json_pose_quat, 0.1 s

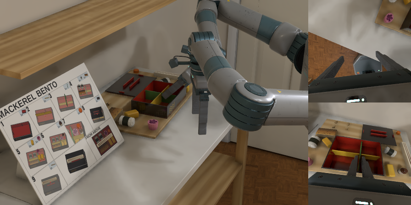R 585 -269 55, 61 -31 -73, -45 -89 0, 16. L 516 83 124, 0 0 -100, 0 -100 0, 128. Base. Camera 755 1481 880, -6 -90 -44, -100 7 0
{"right": {"position": [0.585, -0.269, 0.055], "rotation": [0.085, 0.905, -0.215, 0.357], "gripper": 0.016}, "left": {"position": [0.516, 0.083, 0.124], "rotation": [0.001, -1.000, 0.000, 0.001], "gripper": 0.128}, "base": [0.000, 0.000, 0.000]}

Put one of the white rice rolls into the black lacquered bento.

{"right": {"position": [0.593, -0.259, 0.077], "rotation": [0.080, 0.911, -0.215, 0.343]}, "left": {"rotation": [0.000, -1.000, 0.000, 0.000]}}
